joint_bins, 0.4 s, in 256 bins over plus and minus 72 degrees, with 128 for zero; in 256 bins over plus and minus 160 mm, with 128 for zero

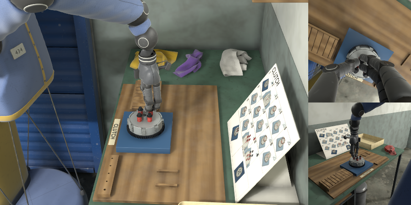R joints 130 23 -126 117 -57 23 -125, 667 -75 928, 1 0 -100, 57 -82 1, 0, tips 0 -11 176, 15 9 178, -15 9 178. Torso joints 553. Base. Camera 1049 -1318 1805, -23 80 -56, 96 26 -3

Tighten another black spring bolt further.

124 130 134 127 121 127 200 0 128 130 127 128 127 127 128 126 127 127 128 128 128
